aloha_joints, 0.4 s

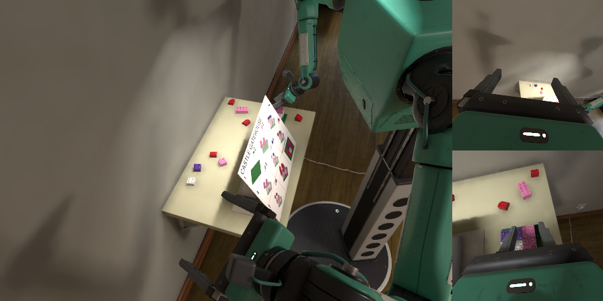R joints 18 75 -105 111 -39 -64 -36, 245 -496 95, 63 -28 -72, -40 -92 0, 47. L joints 20 42 29 114 -87 88 -7, 537 420 636, 65 -68 -34, -61 -73 30, 110. Torso joints 915. Base. Camera 491 637 1065, 1 -66 -75, -99 7 -8
[0.343, 0.738, 0.503, 1.986, -1.524, 1.532, -0.128, 1.00, 0.317, 1.318, -1.828, 1.933, -0.684, -1.109, -0.635, 0.42, 0.915, 0.000, 0.000, 0.000]

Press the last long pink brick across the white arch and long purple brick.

[0.344, 0.738, 0.503, 1.986, -1.524, 1.532, -0.128, 1.00, 0.420, 1.343, -1.756, 1.805, -0.695, -0.840, -0.700, 0.42, 0.915, 0.000, 0.000, 0.000]
